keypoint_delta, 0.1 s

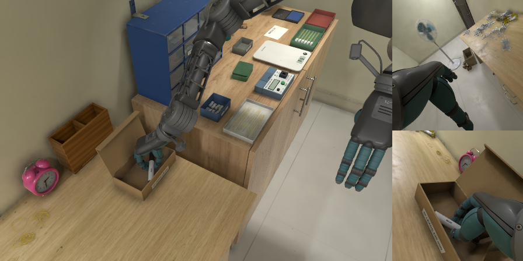R -151 796 617, -1 100 0, -100 -1 -4, 14, tips 15 31 124, 24 59 125, 7 60 125, -10 43 56. L 294 471 381, 0 100 0, 51 0 86, 96, tips 15 12 123, 21 -106 124, 4 -106 125, -13 -107 122. Base. Camera 786, -1 72 70, 100 1 0

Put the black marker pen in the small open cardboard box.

R500500500504500500496500500t500497500i500503500m500503500r500500500 B500500500
